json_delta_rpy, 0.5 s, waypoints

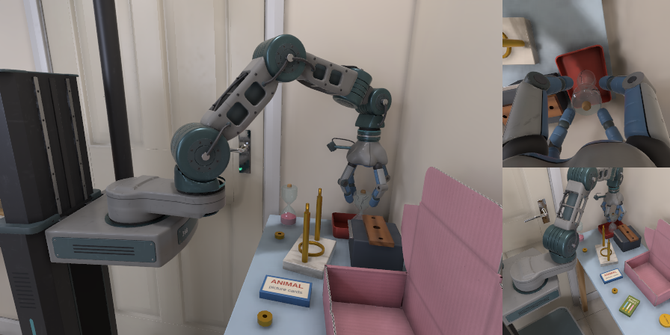R 637 168 116, 0 0 -100, 92 39 0, 66, tips 0 -42 157, 42 0 158, 0 43 157, -43 0 158. Base. Camera 388 -638 406, -8 96 -26, 100 8 0

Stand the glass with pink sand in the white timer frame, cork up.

{"arm": {"position": {"x": -5.8, "y": 0.2, "z": 32.5}, "rotation": {"roll": 0.0, "pitch": 0.0, "yaw": 3.0}, "thumb": {"thumb_x": 0.0, "thumb_y": -0.6, "thumb_z": -0.1}, "index": {"index_x": 0.1, "index_y": 0.0, "index_z": -0.1}, "middle": {"middle_x": 0.0, "middle_y": 0.2, "middle_z": -0.1}, "ring": {"ring_x": -0.8, "ring_y": 0.0, "ring_z": -0.1}}, "base": {"forward": -0.1, "left": 0.0, "turn_left": 0.0}}
